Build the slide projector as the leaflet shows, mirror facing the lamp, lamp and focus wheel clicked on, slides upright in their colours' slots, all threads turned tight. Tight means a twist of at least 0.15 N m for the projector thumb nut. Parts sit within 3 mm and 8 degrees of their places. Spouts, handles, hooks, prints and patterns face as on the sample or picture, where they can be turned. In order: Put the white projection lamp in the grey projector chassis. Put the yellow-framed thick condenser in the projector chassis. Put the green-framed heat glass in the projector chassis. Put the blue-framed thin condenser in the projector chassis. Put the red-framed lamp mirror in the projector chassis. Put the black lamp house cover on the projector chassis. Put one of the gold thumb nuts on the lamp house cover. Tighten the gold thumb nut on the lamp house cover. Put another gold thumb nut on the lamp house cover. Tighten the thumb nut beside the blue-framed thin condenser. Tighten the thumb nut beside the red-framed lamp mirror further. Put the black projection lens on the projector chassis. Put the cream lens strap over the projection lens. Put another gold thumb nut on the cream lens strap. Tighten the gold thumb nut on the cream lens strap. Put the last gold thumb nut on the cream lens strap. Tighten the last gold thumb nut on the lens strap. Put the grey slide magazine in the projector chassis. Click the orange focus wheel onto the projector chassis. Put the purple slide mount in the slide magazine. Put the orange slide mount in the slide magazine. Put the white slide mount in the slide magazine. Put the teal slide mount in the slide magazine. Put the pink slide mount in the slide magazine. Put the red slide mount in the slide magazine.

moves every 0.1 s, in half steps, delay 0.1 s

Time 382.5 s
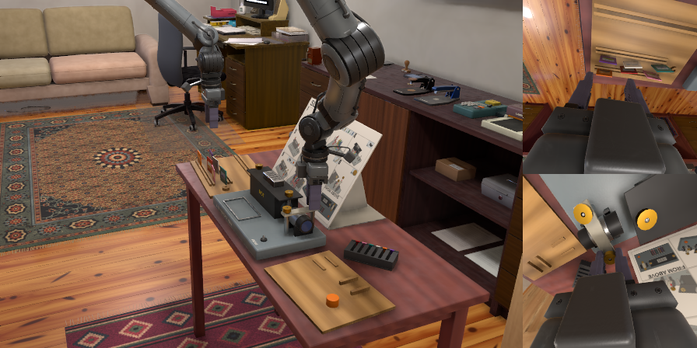C524 R535660561501600499508500600021e539550494 L459645690500600500528500404059e401526694

R500500500502602501500
R500500500502602501500
R500500500501604498500
R500500500501604498500
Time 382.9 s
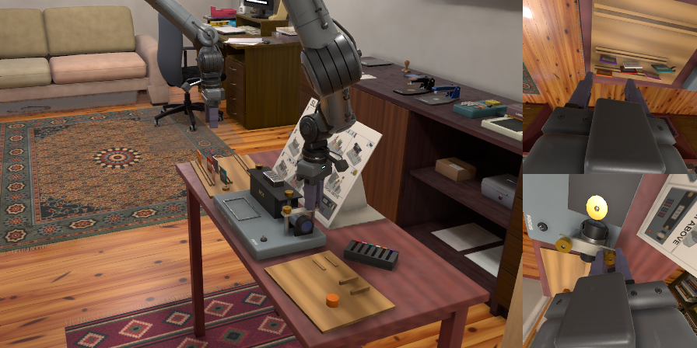C524 R535660561500600500577500564021e528554491 L459645690500600500528500404059e401526694

R500500500500604500500
R499500502500604500500
R499500502502602501500
R499500502503602499500
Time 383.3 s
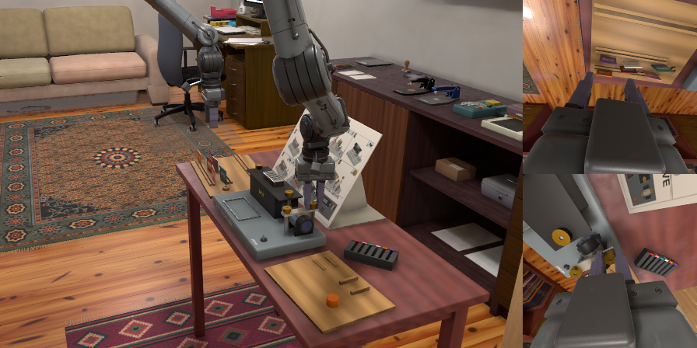C524 R535660561500600500600500500021e518558490 L459645690500600500528500404059e401526694

R500500500500604500500
R500500500500604500500
R500500500500604500500
R500500500500602500500
